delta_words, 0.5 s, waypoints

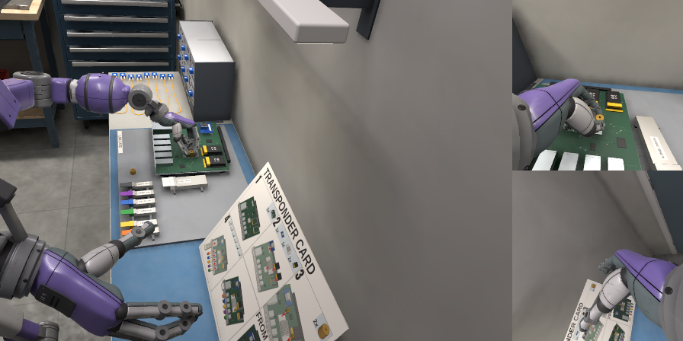R -60 401 308, 72 27 64, 57 30 -76, 96, tips 15 -12 123, 21 106 124, 4 106 125, -13 107 122. L -120 764 1049, 33 80 -50, -83 0 -56, 0, tips 16 -35 123, 20 -58 124, 6 -44 72, -10 -40 64. Base. Camera 815, 7 61 79, 99 -11 0

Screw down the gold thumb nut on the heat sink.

R right 0 L right 2 away 1 cw 31 close 1t509450463i509548459m500500494r500499496 B500500500
